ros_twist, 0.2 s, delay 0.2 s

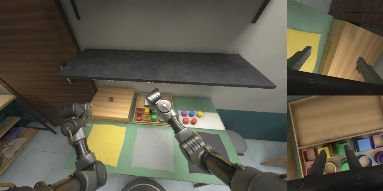R 631 -63 875, 40 -3 -91, -8 -100 0, 43. L 540 356 902, 48 0 -88, 88 0 48, 110. Base. Head 0 46. Camera 131 1 1515, 70 0 -72, 0 -100 0

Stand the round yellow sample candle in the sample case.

right_twist: {linear: {x: -0.011, y: -0.215, z: -0.002}, angular: {x: 0.00, y: 0.00, z: 0.00}}
right_gripper: {position: 0.043}
left_twist: {linear: {x: 0.000, y: 0.000, z: 0.000}, angular: {x: 0.00, y: 0.00, z: 0.00}}
left_gripper: {position: 0.110}
cmd_vel: {linear: {x: 0.000, y: 0.000}, angular: {z: 0.00}}
head: {pan: 0.00, tilt: 0.00}
